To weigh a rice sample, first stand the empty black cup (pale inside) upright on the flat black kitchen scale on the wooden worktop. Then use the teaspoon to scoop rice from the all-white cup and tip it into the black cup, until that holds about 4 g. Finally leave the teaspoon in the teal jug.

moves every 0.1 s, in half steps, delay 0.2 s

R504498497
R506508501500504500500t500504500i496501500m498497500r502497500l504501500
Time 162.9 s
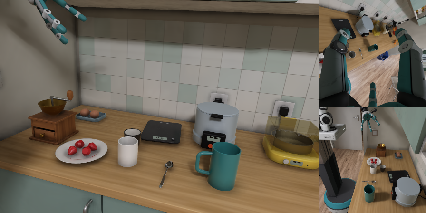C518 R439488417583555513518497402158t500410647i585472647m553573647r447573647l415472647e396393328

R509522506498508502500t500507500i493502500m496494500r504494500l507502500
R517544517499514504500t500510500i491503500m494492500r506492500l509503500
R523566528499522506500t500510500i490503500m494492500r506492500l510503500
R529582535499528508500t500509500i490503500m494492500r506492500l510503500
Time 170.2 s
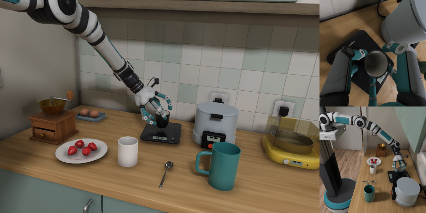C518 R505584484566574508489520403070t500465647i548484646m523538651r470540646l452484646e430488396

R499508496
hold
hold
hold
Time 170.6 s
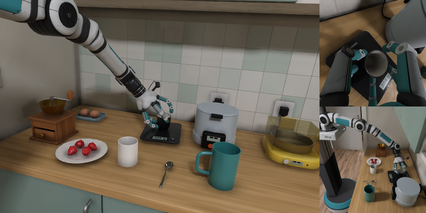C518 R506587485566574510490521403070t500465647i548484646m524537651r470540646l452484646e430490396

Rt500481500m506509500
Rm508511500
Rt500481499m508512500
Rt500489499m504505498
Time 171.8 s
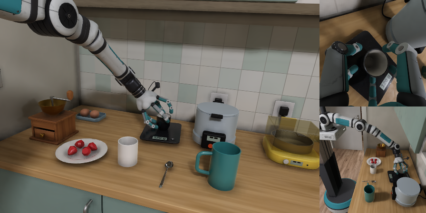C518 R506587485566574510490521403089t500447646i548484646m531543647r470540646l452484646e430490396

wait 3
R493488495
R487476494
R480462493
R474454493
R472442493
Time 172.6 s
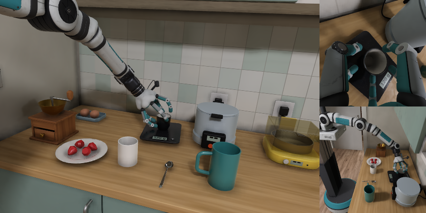C518 R503583484566574510490521403089t500447646i548484646m531543647r470540646l452484646e430483397

R472434493
R472426493
R472422493
R479432494
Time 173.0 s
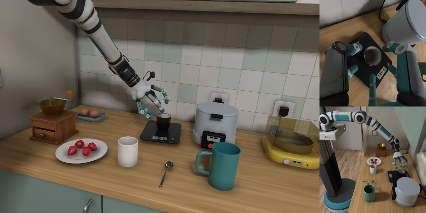C518 R498572483567574510491521403089t500447646i548484646m531543647r470540646l452484646e427466397

R485450495
R493474495
hold
hold
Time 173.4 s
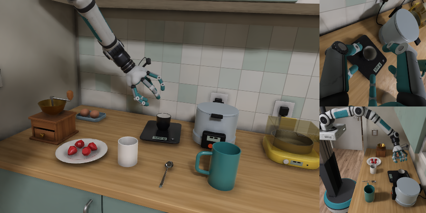C518 R493559483566574510491521403089t500447646i548484646m531543647r470540646l452484646e424456395

hold
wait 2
Rt500498501i504499501m501501501r499502501l496499501
Rt500489503i515495502m507508502r493510503l485495502
Rt500478503i543486497m514519502r485521503l457486497
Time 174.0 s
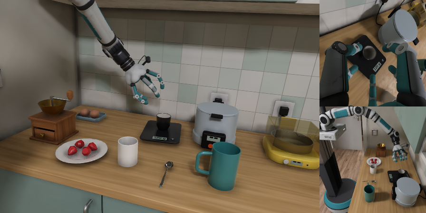C518 R493559483566574510490521403089t500446647i548484646m531543647r470541646l452484646e425456395

Rt500473501i548484492m518524500r483524501l452484492
Rt500477498i547485482m516522497r484523497l453485482
Rt500485497i523492487r490514497l477492487
Rt500490497i513496491m504506498l487496491
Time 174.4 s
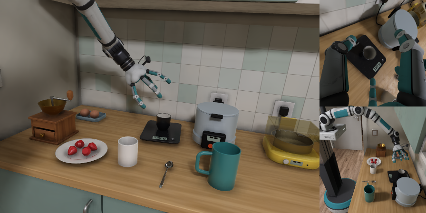C518 R494559483566574510490521403147t500418649i597468641m549567648r453565649l403468641e425456395

Ri508497493l492497493
Rt500498499i506498495l494498495
hold
R501492494504504501500t500506500m498497500r502497499
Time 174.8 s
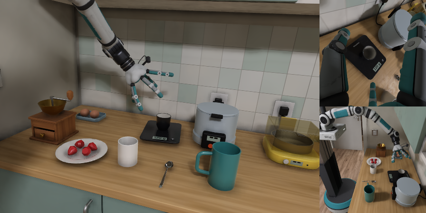C518 R494559483566574510490521403158t500409646i611464631m553573646r448573647l389464631e425456395

R503486485509512504500t500509500m496494500r504495499
R506474475518524509500t500511500m494492500r505493499
R509466462527536513500t500511500m494491500r505492500
R510460453533546516500t500508500m494491500r506492500
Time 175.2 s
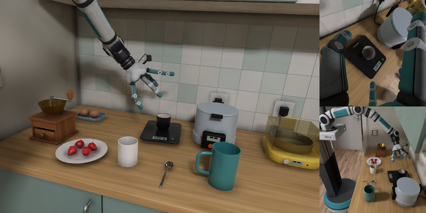C518 R494557480565576509481528406149t500418646i611464631m549567647r452567646l389464631e425452394

R509464450538554517500t500506500m493491500r506491500
R509468450537556516500t500505500m493491500r507491500
R507472452535556516500t500505500m493491500r507491500
R507476452533558516500t500506500m493491500r507490500
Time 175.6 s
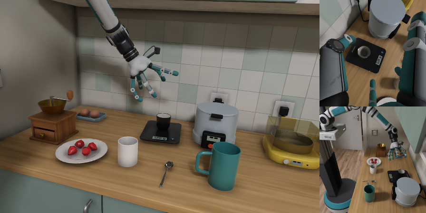C518 R496549470559581507445546431125t500428647i611464631m541556647r459557646l389464631e427440388

R509480452533558516500t500507500m493490500r507490500
R509484452533558514500t500508500m493490500r507490500
R509488450533560514500t500508500m493490500r507491500
R507490452531560515500t500509500m493490499r507491500
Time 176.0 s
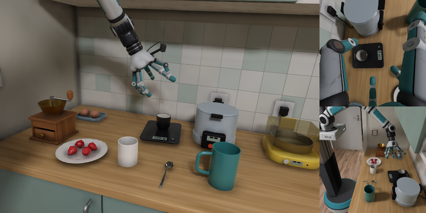C518 R497545460552586505418551474101t500436647i611464631m532545647r467545646l389464631e429432382

R509492452529560515500t500508500m493490495r507490497
R507496452529560513500t500509500m493490491r507490493
R507500452529562513500t500510500m494491489r506491490
R508502454527562513500t500511499m494492490r506492489
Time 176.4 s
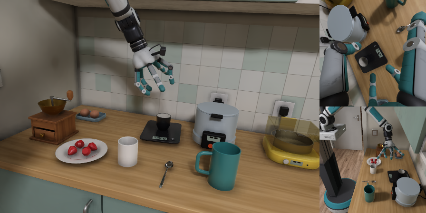C518 R499544450544590503413542525075t500446647i611464631m524532642r476534644l389464631e431427376

R510506453525562514500t500511495m494492494r506492492
R508510454525562512500t500511491m494492497r506492496
R507512452523564512500t500511488m494491499r506491499
R507516452521564512500t500510491m497496500r506492500
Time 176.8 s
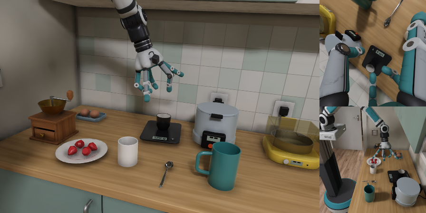C518 R500546440537593503432525569049t500460642i611464631m516523633r483524633l389464631e434423372

R508518454520564511500t500510495m497496500r503496500
R508522454520566511500t500508498m498497500r503497500
R508524456518566511500t500507499
R508528454516566511500t500505500
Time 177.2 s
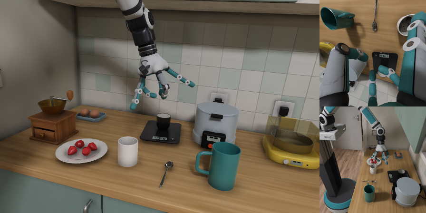C518 R502550431530595501473507596030t500473633i611464631m512517633r488517633l389464631e437423368

R506530454516566511500t500506500
R506534454516566511500t500503498i501500499m498498498r502497498l499500499
R506536454514566510500t500501500i502500498m499500500r500499500l498500498
R508540454512566510500t500501500m499500500r500499500
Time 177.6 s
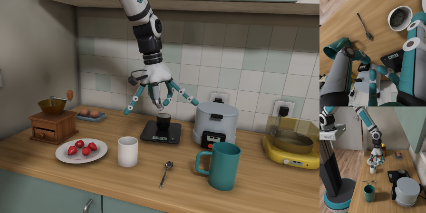C518 R503557421522598500522495597023t500480632i611464631m511515632r489515633l389464631e442424366

R508540456512566510500i503499497m501501501r499501500l497499497
R506544456510566510500r499501500
R506546454508568511500t500501500
R506548456508568509500
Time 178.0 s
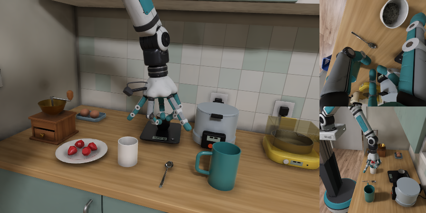C518 R505567412514599499567491574022t500480632i611464631m511515632r489515632l389464631e448428365

R506552456508568509500
R506554456508568509500
R508556456505568507500
R507560458503566508500
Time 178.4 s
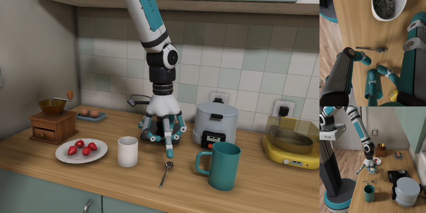C518 R506578402507600500595494530022t500481632i612464630m511515632r489515633l388464630e455434363

R505562460503562508500
R504554465503552506500
R504540475501538504500
R499522486501522504500
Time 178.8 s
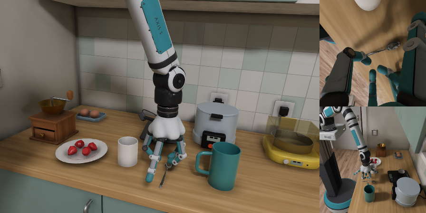C518 R507591394501600500599499484022t500481632i612464630m511515632r489515633l388464630e462443362

hold
hold
R498498498
hold
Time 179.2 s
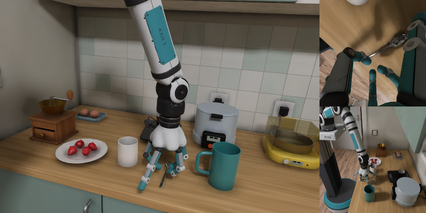C518 R507595393499600500597501475022t500481632i612464630m511515632r489516633l388464630e464445361

hold
hold
R498498500
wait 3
R497510496
R495522497
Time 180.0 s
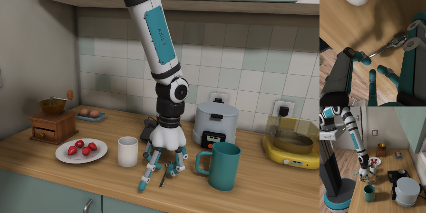C518 R507595393499600500597501475022t500481632i612464630m511515632r489516633l388464630e464445361

R495534497500502498500
R497538496
R495536497
R497526496
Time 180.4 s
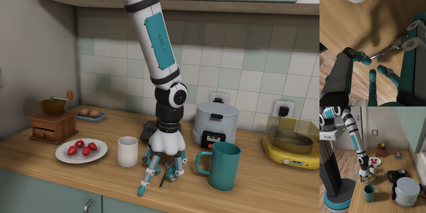C518 R507602392500600500597500474022t500481632i612464630m511515632r489516633l388464630e465451363

R498516498
R498508498
R498504498
hold
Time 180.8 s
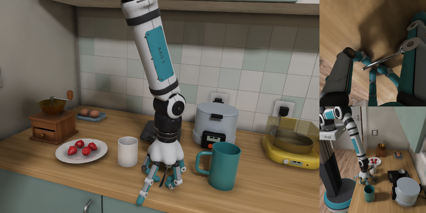C518 R507606392500600500597500474022t500481632i612464630m511515632r489515632l388464630e466454363

Rm500500501
Rt500499501r500500501
Rt500501501i501500499m500499501r501500501l499500499
R498502498t500504501m498497501r503497501
R498500498
Rt500504500i502499498m497496500r503497500l498499498
Rt500505500m497496500r503496500
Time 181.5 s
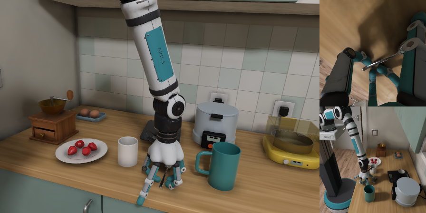C518 R507606392500600500597500474018t500484632i611464631m510514632r490514632l389464631e466454363

Rm497496500r503496500
Rt500504501m497496501
Rt500500501m499498501r503496501
Rt500503498m498498498r502498498
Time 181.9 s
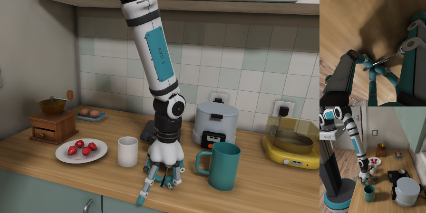C518 R507606392500600500597500474007t500489632i612464630m507509632r493510632l388464630e466454363

Rt500503497i499500501l501500501
Rt500505497m497497497r502497497
Ri498501502l502501502
R495498497
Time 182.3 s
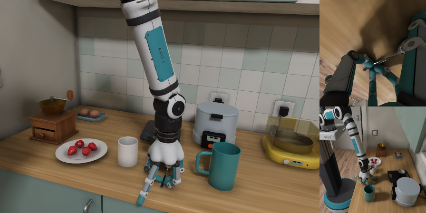C518 R507606392500600500597500474006t500490632i611464630m507509632r493509632l389464631e466454363

R495494497
R498486498
R498476498
R498464498
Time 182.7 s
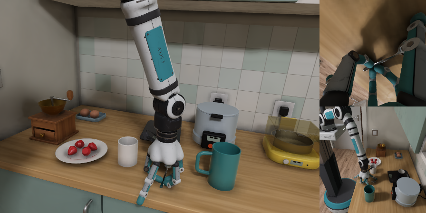C518 R507605392500600500597500474006t500490632i610464632m507509633r493509633l390464632e466453363

R500456498
R500460498
R498470498
R498484498
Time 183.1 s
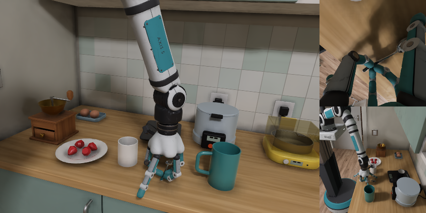C518 R507598392500600500597500474005t500491632i610464632m506508632r493509633l390464632e464446362

hold
hold
Ri505498495r502498498l495498495
Rl506502505
R498496498i505498495l509503507
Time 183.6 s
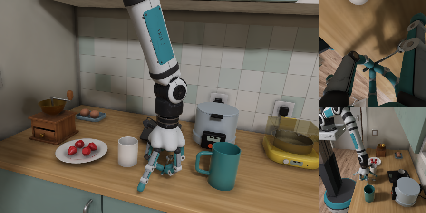C518 R507595392500600500597500474005t500491632i610464632m506508632r493509633l390464632e463445361

Ri504499495l514505511
Rl515505510
Ri503499497l509503505
Ri504498495
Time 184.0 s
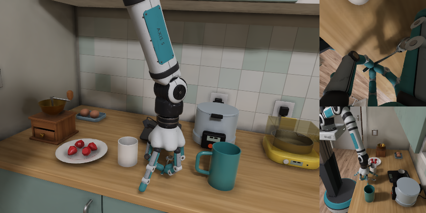C518 R507595392500600500597500474005t500491632i615463627m506508633r493509633l402468641e463445361

hold
Ri503499497
Ri503499496l495498497
hold
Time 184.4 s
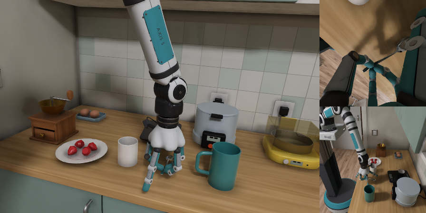C518 R507595392500600500597500474005t500491632i616462626m506508633r493509633l414472648e463445361

hold
R496482503498492498500
R492464510493482497500
R485438519484466493500
R476420525477452488500
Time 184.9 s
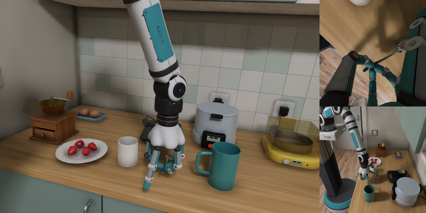C518 R506591393501600498598498480005t500491632i615462627m506508633r493509633l413472648e462442362

R473412529473444485500
R469416532470442483500
R469422532468444479500
R471430530467444477500
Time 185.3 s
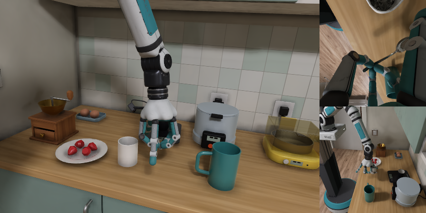C518 R502574399516597482597488521005t500491632i615462627m506508633r493509633l413472648e449431367

R471438530467444476500
R471446530467446474500
R471454530467446474500
R471460528466446472500
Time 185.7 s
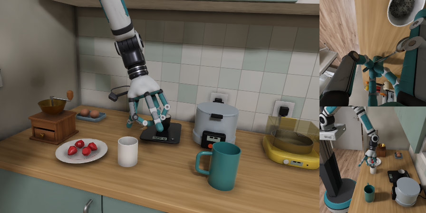C518 R496560406543586471577482562005t500491632i615462627m506508633r493509633l413472648e435425372

R472468525468446469500
R472474525470446469500
R472482525470448469500
R474490525472448469500
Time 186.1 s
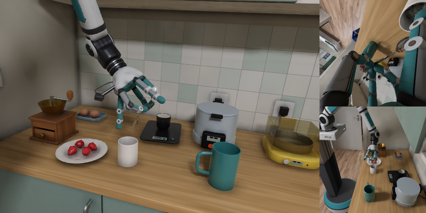C518 R491552412571567476541488590005t500491632i615462627m506508633r493509633l413472648e425424377

R478504522477454474500
R482514515482464479500
R489518508489478486500
R496518503495488495500
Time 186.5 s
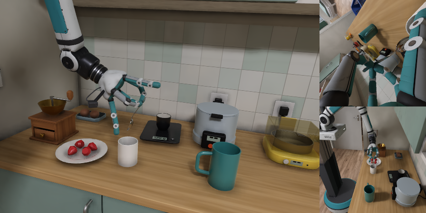C518 R486553418588547494506502600005t500491632i615462627m506508633r493509633l413472648e419429383

R500510500
R501504496500500500500
hold
hold
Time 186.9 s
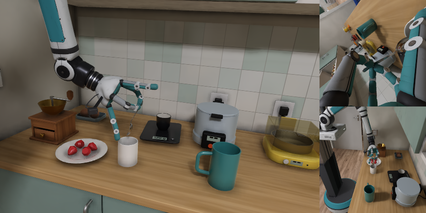C518 R485555419589545496503503600005t500491632i615462627m506508633r493509633l413472648e419431385

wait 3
R503498495
hold
hold
R502498498
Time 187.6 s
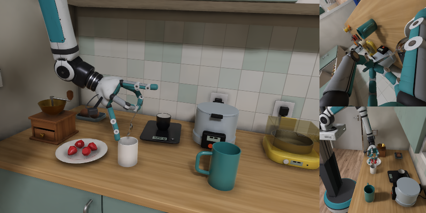C518 R486555418589545496503503600005t500491632i615462627m506508633r493509633l413472648e419431385

hold
R502508498
R501528496502500500500
R501546494504498499500
R501554494
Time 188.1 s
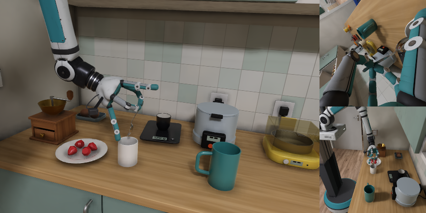C518 R486557418589545496503503600005t500491632i615462627m506508633r493509633l413472648e420434386

R501550496
R499540496502500498500
R497530496
R497526496500498498500
